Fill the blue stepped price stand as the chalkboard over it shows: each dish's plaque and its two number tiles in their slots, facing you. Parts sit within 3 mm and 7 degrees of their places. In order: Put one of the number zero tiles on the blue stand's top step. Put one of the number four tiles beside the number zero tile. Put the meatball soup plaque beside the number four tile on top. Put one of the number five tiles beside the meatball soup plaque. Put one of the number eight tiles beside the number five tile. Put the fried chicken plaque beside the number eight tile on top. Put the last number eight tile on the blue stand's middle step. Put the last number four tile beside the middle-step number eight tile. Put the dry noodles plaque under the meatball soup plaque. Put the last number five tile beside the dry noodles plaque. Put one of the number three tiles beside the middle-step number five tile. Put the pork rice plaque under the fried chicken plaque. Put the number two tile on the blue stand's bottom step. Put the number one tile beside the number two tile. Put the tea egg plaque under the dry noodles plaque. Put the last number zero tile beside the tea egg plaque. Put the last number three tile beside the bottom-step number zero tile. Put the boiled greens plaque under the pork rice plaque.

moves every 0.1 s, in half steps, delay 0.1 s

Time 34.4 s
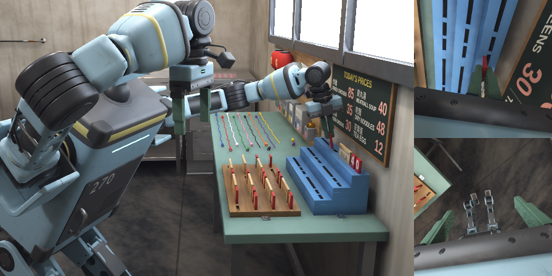C516 R491559467499600499459499409110e440530415 L602601596524597501597476502007e524571627

L505502498501500498500
hold
hold
L498500499500500500506
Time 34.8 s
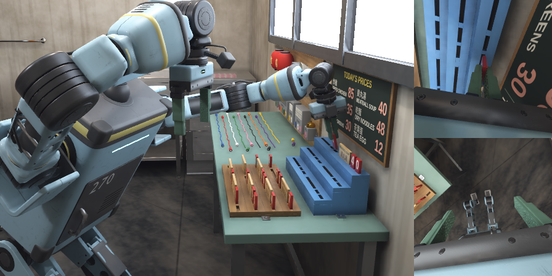C516 R491559467499600499459499409110e440530415 L604602596525597502597475502007e524571627

L498504499
L499508497
L501512498
L500512500
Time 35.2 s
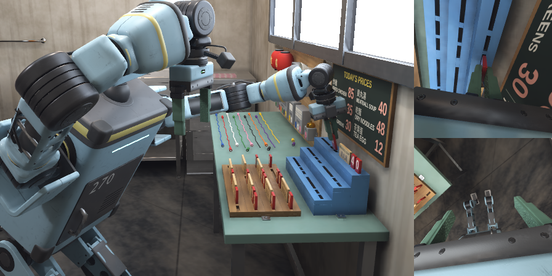C516 R491559467499600499459499409110e440530415 L604603595525597502597475502008e524572627

L502510501
L504508500
L509510500
L511506501
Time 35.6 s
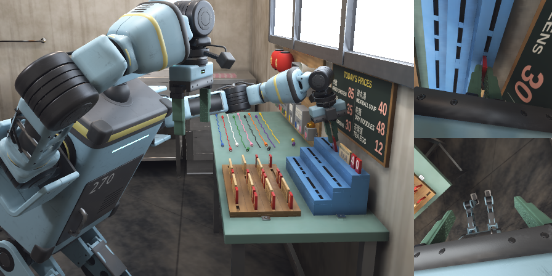C516 R491559467499600499459499409110e440530415 L604605596524597502597475502008e524573626

L513504500
L515506501499500497500
L515508501499500497506
L513510500
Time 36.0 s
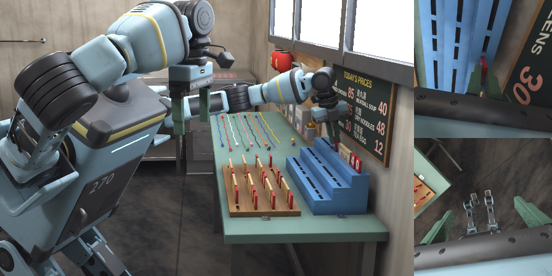C516 R490559467499600499459499409110e440530415 L606605596523597501597477502010e525573624

L509512500500500496506
hold
hold
hold
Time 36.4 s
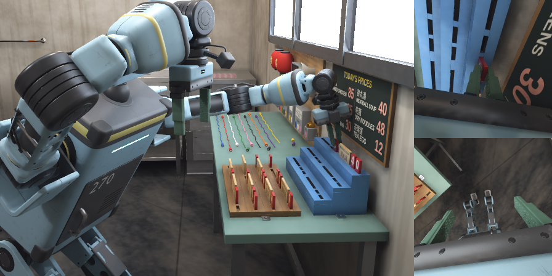C516 R490559467499600499459499409110e440530415 L606607596524597501597476502011e525573625

hold
L504502500501500498490
L504502500501500498512
hold
hold
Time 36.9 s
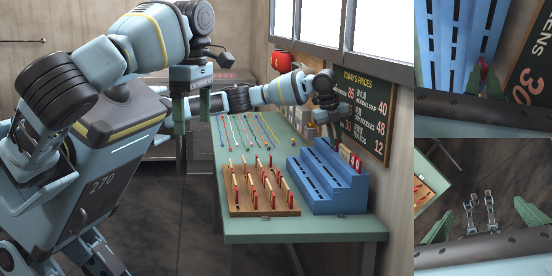C516 R491559467499600499459499409110e440530415 L607607595524597502597476502023e525573624

hold
L500496500
L497482501
L490466502
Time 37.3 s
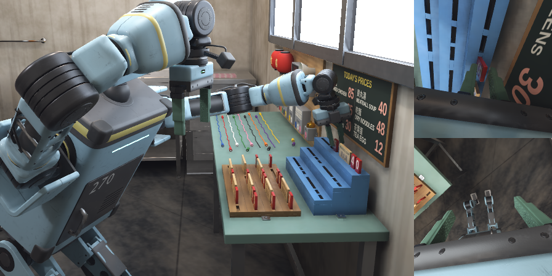C516 R491559467499600499459499409110e440530415 L607606596525597502597475501023e525573625

L470460514
L448466532499500502500
L431490548499500506500
L425516556499500511500e450506571
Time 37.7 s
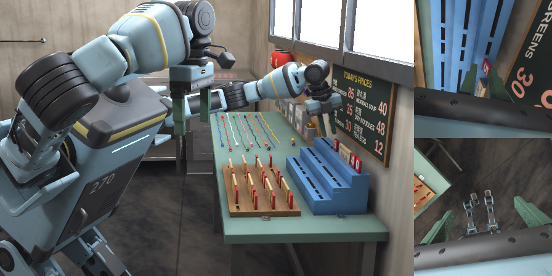C516 R491559467499600499459499409110e440530415 L597599602524597501597476502023e519572634

L424532558499500515500
L424538558499500520500
L426544557498500521500
L429548556499500520500
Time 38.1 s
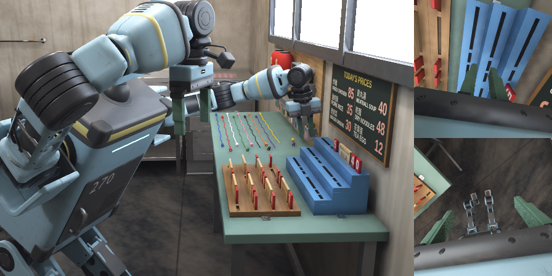C516 R491559467499600499459499409110e440530415 L581607614511599501599489502023e509575647

L429548556500500518500
L430550554499500515500
L432554555499500511500
L436556551
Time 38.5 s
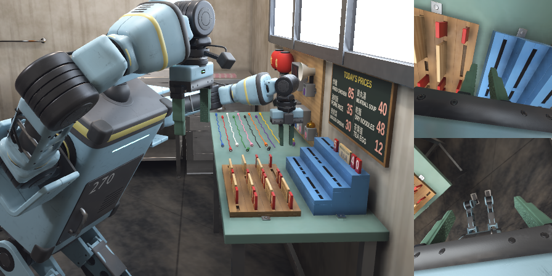C516 R491559467499600499459499409110e440530415 L565618626501600501600499502023e496576657

L448560541
L460560531
L480548517
L495532506
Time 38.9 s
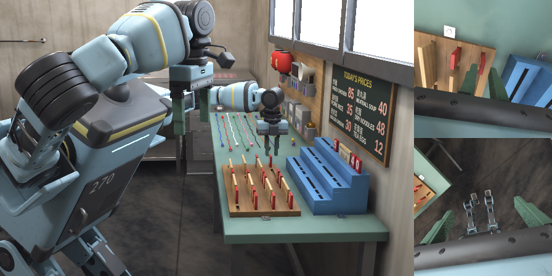C516 R491559467499600499459499409110e440530415 L557630633500600500600500502023e485575662

L500516500
hold
hold
L500498500500500500478
hold
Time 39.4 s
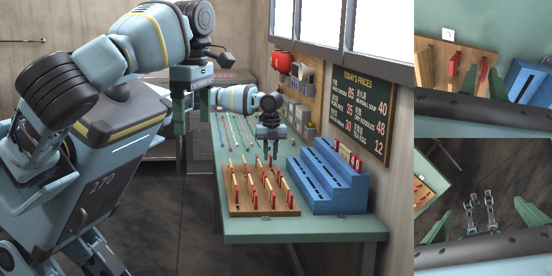C516 R491559467499600499459499409110e440530415 L556632633500600500600500502022e485576662

hold
hold
L500498500
L500482500
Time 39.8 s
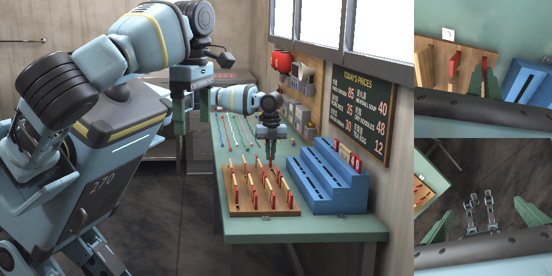C516 R491559467499600499459499409110e440530415 L556632633500600500600500502007e485576662

L503460499
L511432492
L522412484
L540412471501500498500
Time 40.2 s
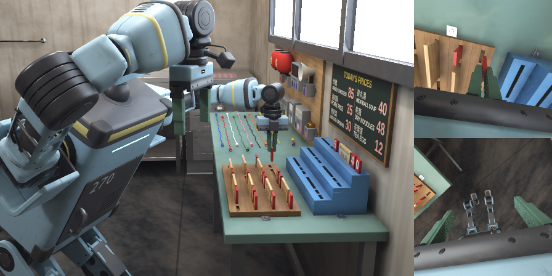C516 R491559467499600499459499409110e440530415 L559618631500600500600500502007e489575661

L554424460500500496500
Re498500499 L567440451500500491500e567494456
L574454448501500485500
L578462443502500479500
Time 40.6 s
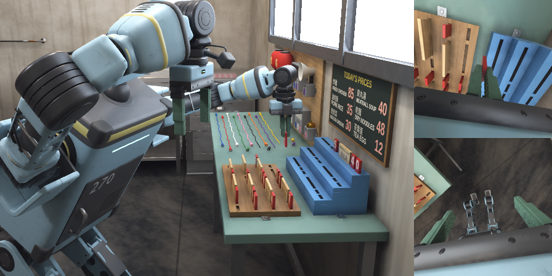C516 R491559467499600499459499409110e440530415 L573604621507600500600493502007e503574652

L578474443501500476500
L582478445500500478500
L584484449500500482500
Re500500500 L583494457500500487500e549490444
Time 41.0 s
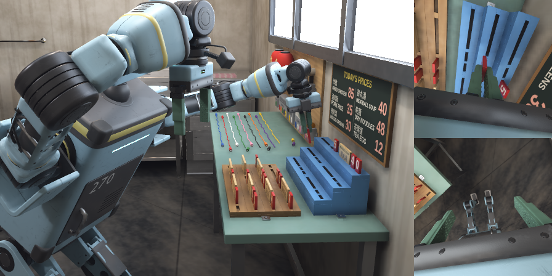C516 R491559467499600499459499409110e440530415 L590600610521598501598479502007e514573641

L577504467e544486444
L557510484e532496454
L536512496e519502472
L517510502
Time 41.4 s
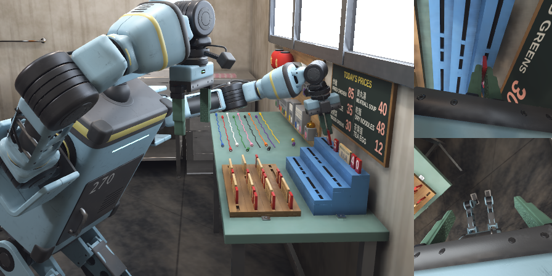C516 R491559467499600499459499409110e440530415 L602601605524597501597476502007e520572632

hold
hold
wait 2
L500504500500500500506
L499508502
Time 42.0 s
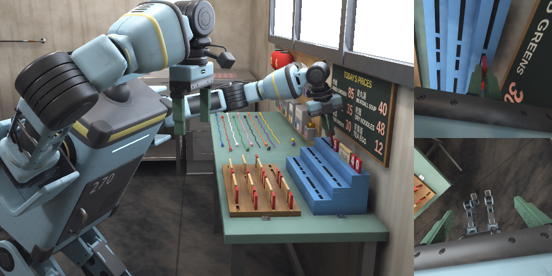C516 R491559467499600499459499409110e440530415 L604602605525597501597475502007e521572631

L499510502
L500510500
L501510498
L503510499
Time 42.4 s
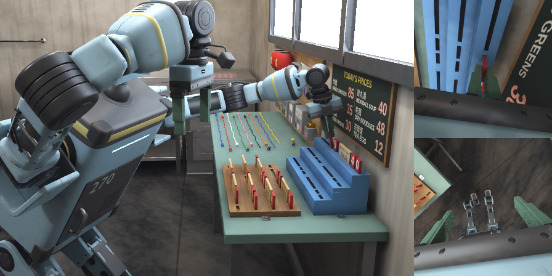C516 R491559467499600499459499409110e440530415 L603604605525597501597475502008e521573631

L506508501
L509506500
L512506499
L515506501
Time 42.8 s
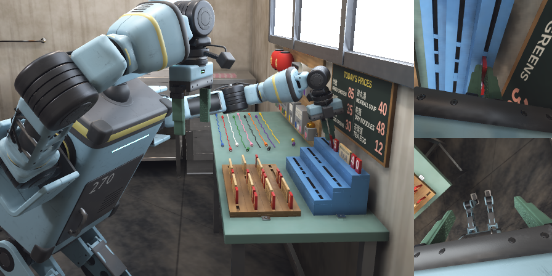C516 R490559467499600499459499409110e440530415 L604605605524597501597476502008e522573630

L515508501
L513510500499500497506
L511510501
L509508500
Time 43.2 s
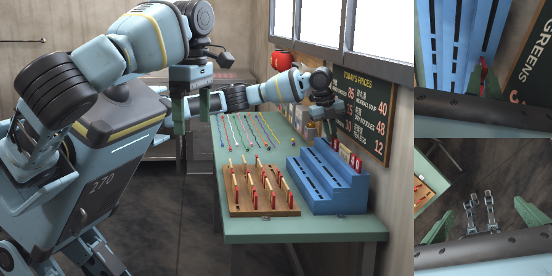C516 R490559467499600499459499409110e440530415 L606606605523597500597477502010e523574628

L506504501500500496506
hold
hold
hold
